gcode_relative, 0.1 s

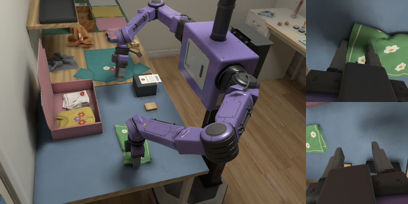R 411 -238 137, 20 29 -94, 4 -96 -29, 60. L 435 188 13, 0 -3 -100, -8 -100 3, 40. Base. Camera 631 825 896, -28 -71 -64, -95 31 7

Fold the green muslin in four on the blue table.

T2 G91 G1 X0.5 Y-0.8 Z0.0 A0.0 B0.2 C0.0 S32.9
